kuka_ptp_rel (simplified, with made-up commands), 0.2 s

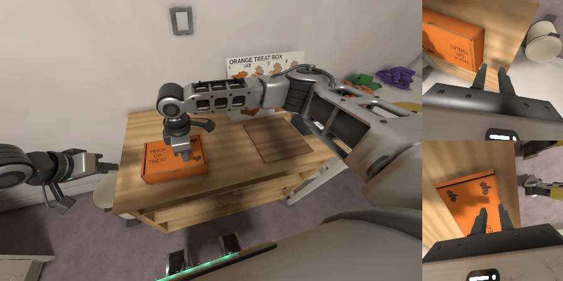R joints 80 17 -91 98 79 -87 -6, 398 -5 126, 1 0 -100, -100 4 -1, 26. L joints 42 73 -57 129 61 -60 53, 400 228 131, 41 -27 -87, 10 96 -25, 26. Torso joints 399. Base. Head -15 50. Camera 114 -20 518, 62 -17 -77, -26 -97 0

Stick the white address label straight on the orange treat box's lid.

R: PTP_REL {A1 1.67, A2 6.79, A3 -5.29, A4 15.93, A5 -17.23, A6 0.68, A7 10.93}
L: PTP_REL {A1 0.02, A2 -0.06, A3 0.00, A4 -0.01, A5 -0.03, A6 -0.07, A7 0.03}
